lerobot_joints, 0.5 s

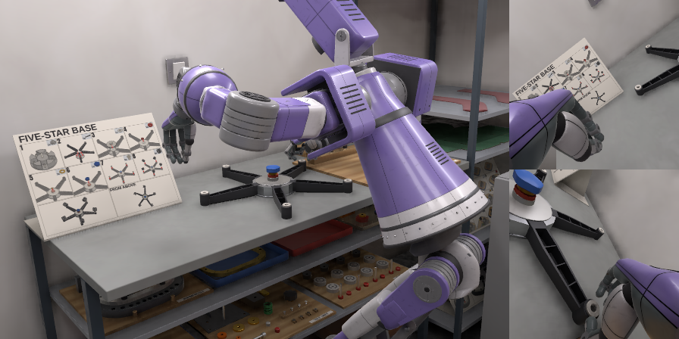R joints 37 44 4 112 -124 78 157, 493 -315 34, 10 -10 -99, 82 58 2, 21, tips 17 22 106, 17 72 108, 7 44 73, -10 40 65. L joints 92 107 -49 134 94 -60 19, 380 338 222, 0 0 -100, -97 24 0, 0, tips 14 -41 123, 22 -50 125, 4 -50 125, -13 -51 122. Torso joints 393. Base. Camera -612 1219 582, 63 -72 -29, -76 -64 -4
{"right_j1.pos": 37.2, "right_j2.pos": 44.2, "right_j3.pos": 3.9, "right_j4.pos": 112.0, "right_j5.pos": -123.6, "right_j6.pos": 77.7, "right_j7.pos": 157.0, "right_grip.pos": 22, "right_thumb_x.pos": 17.1, "right_thumb_y.pos": 22.1, "right_thumb_z.pos": 106.2, "right_index_x.pos": 17.0, "right_index_y.pos": 71.7, "right_index_z.pos": 107.6, "right_middle_x.pos": 6.6, "right_middle_y.pos": 43.9, "right_middle_z.pos": 73.1, "right_ring_x.pos": -10.3, "right_ring_y.pos": 40.5, "right_ring_z.pos": 65.0, "left_j1.pos": 92.0, "left_j2.pos": 106.5, "left_j3.pos": -48.9, "left_j4.pos": 133.5, "left_j5.pos": 94.1, "left_j6.pos": -60.2, "left_j7.pos": 19.2, "left_grip.pos": 0, "left_thumb_x.pos": 14.0, "left_thumb_y.pos": -41.2, "left_thumb_z.pos": 123.2, "left_index_x.pos": 21.7, "left_index_y.pos": -50.2, "left_index_z.pos": 125.4, "left_middle_x.pos": 4.2, "left_middle_y.pos": -49.7, "left_middle_z.pos": 125.0, "left_ring_x.pos": -13.0, "left_ring_y.pos": -51.1, "left_ring_z.pos": 121.7, "t1.pos": 392.5, "forward.pos": 0.0, "left.pos": 0.0, "turn_left.pos": 0.0}

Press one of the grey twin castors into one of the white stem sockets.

{"right_j1.pos": 40.8, "right_j2.pos": 45.9, "right_j3.pos": 4.5, "right_j4.pos": 113.9, "right_j5.pos": -121.4, "right_j6.pos": 82.0, "right_j7.pos": 159.6, "right_grip.pos": 21, "right_thumb_x.pos": 17.1, "right_thumb_y.pos": 22.0, "right_thumb_z.pos": 106.2, "right_index_x.pos": 16.9, "right_index_y.pos": 71.8, "right_index_z.pos": 107.5, "right_middle_x.pos": 6.6, "right_middle_y.pos": 43.8, "right_middle_z.pos": 74.6, "right_ring_x.pos": -10.3, "right_ring_y.pos": 40.4, "right_ring_z.pos": 65.7, "left_j1.pos": 92.0, "left_j2.pos": 106.5, "left_j3.pos": -48.9, "left_j4.pos": 133.5, "left_j5.pos": 94.1, "left_j6.pos": -60.2, "left_j7.pos": 19.2, "left_grip.pos": 0, "left_thumb_x.pos": 14.9, "left_thumb_y.pos": -43.5, "left_thumb_z.pos": 122.5, "left_index_x.pos": 21.3, "left_index_y.pos": -47.6, "left_index_z.pos": 124.7, "left_middle_x.pos": 4.3, "left_middle_y.pos": -48.6, "left_middle_z.pos": 124.4, "left_ring_x.pos": -13.0, "left_ring_y.pos": -51.0, "left_ring_z.pos": 121.7, "t1.pos": 392.5, "forward.pos": -0.1, "left.pos": 0.0, "turn_left.pos": 0.0}
